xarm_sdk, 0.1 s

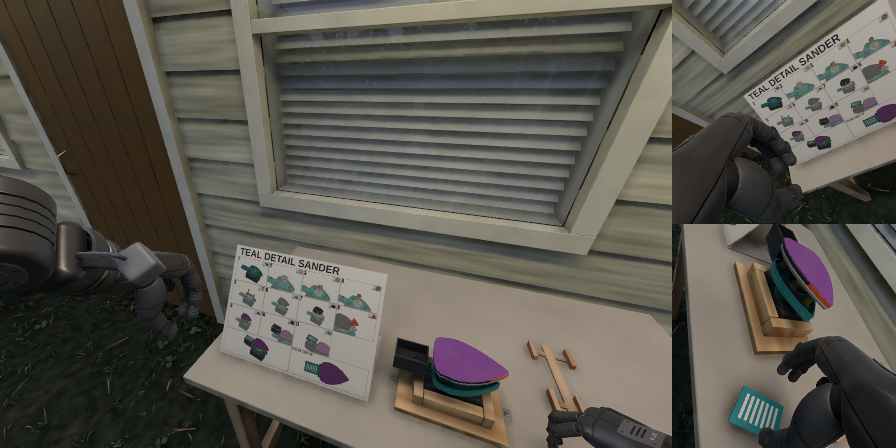R 290 -403 74, 3 2 -100, 86 51 3, 59, tips 15 10 124, 24 84 125, 6 85 125, -10 40 66, -22 39 60. L 370 221 324, 1 0 -100, -98 18 0, 19, tips 15 -30 124, 24 -63 125, 7 -64 125, -10 -41 66, -21 -39 60. Base. Camera 101 -1 615, 89 -1 -46, -1 -100 0
right.set_servo_cartesian([290.2, -402.8, 74.0, 178.1, 0.0, 120.4])
right.set_gripper_position(526)
right.move_thumb(14.9, 9.8, 124.3)
right.move_index(23.9, 83.8, 125.3)
right.move_middle(5.8, 84.7, 125.3)
right.move_ring(-9.7, 40.0, 66.3)
right.move_little(-21.5, 39.0, 59.9)
left.set_servo_cartesian([369.7, 220.8, 324.4, -179.7, 0.2, -100.2])
left.set_gripper_position(167)
left.move_thumb(15.2, -29.6, 124.3)
left.move_index(23.9, -63.2, 124.9)
left.move_middle(6.6, -63.9, 124.8)
left.move_ring(-10.2, -40.7, 66.3)
left.move_little(-21.4, -39.2, 59.6)
base.move(0.0, 0.0, 0.0)

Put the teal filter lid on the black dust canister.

right.set_servo_cartesian([282.7, -403.0, 51.5, 178.3, 0.0, 122.8])
right.set_gripper_position(528)
right.move_thumb(15.0, 10.3, 124.3)
right.move_index(24.0, 84.0, 125.3)
right.move_middle(5.8, 84.0, 125.3)
right.move_ring(-10.2, 40.0, 66.1)
right.move_little(-21.2, 39.1, 60.2)
left.set_servo_cartesian([369.9, 220.7, 324.1, -179.8, 0.1, -100.2])
left.set_gripper_position(171)
left.move_thumb(15.3, -29.4, 124.4)
left.move_index(23.7, -63.8, 125.5)
left.move_middle(6.6, -63.9, 124.7)
left.move_ring(-10.3, -40.9, 66.3)
left.move_little(-20.8, -38.8, 59.3)
